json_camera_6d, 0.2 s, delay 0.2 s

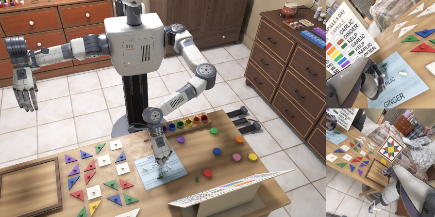R -541 -42 1088, -1 71 71, 27 68 -68, 96, tips 15 -12 123, 21 106 124, 4 106 125, -13 107 122, -28 104 102. L -21 239 1148, -1 71 70, -39 -65 65, 0, tips 18 -36 106, 19 -56 107, 7 -44 68, -10 -41 61, -21 -41 55. Base. Camera 1025, 1 -71 -71
{"right": {"position": [-0.541, -0.042, 1.088], "rotation": [0.963, -0.183, 0.198, 0.269, 0.684, -0.678], "gripper": 0.096, "thumb": [0.015, -0.012, 0.123], "index": [0.021, 0.106, 0.124], "middle": [0.004, 0.106, 0.125], "ring": [-0.013, 0.107, 0.122], "little": [-0.028, 0.104, 0.102]}, "left": {"position": [-0.021, 0.239, 1.148], "rotation": [-0.919, 0.268, -0.290, -0.394, -0.649, 0.650], "gripper": 0.000, "thumb": [0.018, -0.036, 0.106], "index": [0.019, -0.056, 0.107], "middle": [0.007, -0.044, 0.068], "ring": [-0.010, -0.041, 0.061], "little": [-0.021, -0.041, 0.055]}, "base": [0.000, 0.000, 0.000]}

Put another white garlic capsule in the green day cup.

{"right": {"position": [-0.540, -0.042, 1.088], "rotation": [0.963, -0.183, 0.199, 0.270, 0.684, -0.677], "gripper": 0.096, "thumb": [0.015, -0.012, 0.123], "index": [0.021, 0.106, 0.124], "middle": [0.004, 0.106, 0.125], "ring": [-0.013, 0.107, 0.122], "little": [-0.028, 0.104, 0.102]}, "left": {"position": [0.015, 0.183, 1.190], "rotation": [-0.924, 0.263, -0.278, -0.383, -0.655, 0.652], "gripper": 0.000, "thumb": [0.018, -0.038, 0.105], "index": [0.019, -0.055, 0.106], "middle": [0.007, -0.044, 0.068], "ring": [-0.010, -0.041, 0.060], "little": [-0.021, -0.040, 0.055]}, "base": [0.000, 0.000, 0.000]}
